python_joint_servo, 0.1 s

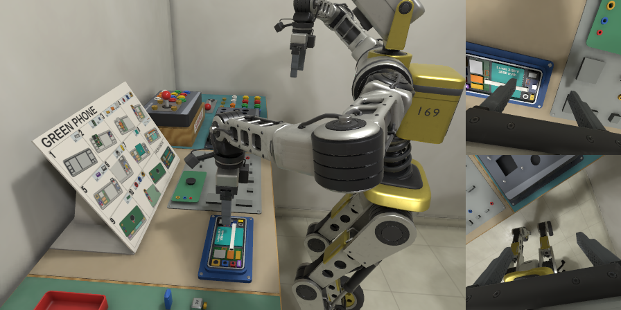R joints 125 50 -90 125 -57 98 -103, 299 -165 272, 0 0 -100, 0 -100 0, 110. L joints 103 83 -116 122 84 -78 56, 338 355 44, 0 0 -100, 30 -95 0, 90. Torso joints 412. Base. Camera 118 894 496, 32 -82 -47, -93 -37 2
right.servo_j([2.176, 0.875, -1.578, 2.179, -0.987, 1.716, -1.795])
right.gripper.move(0.110)
left.servo_j([1.795, 1.446, -2.021, 2.121, 1.470, -1.361, 0.984])
left.gripper.move(0.090)
torso.move(0.412)
base.move(0.000, 0.000, 0.000)

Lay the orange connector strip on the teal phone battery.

right.servo_j([2.172, 0.878, -1.580, 2.184, -0.992, 1.712, -1.795])
left.servo_j([1.793, 1.260, -2.040, 2.082, 1.499, -1.311, 1.120])
torso.move(0.414)
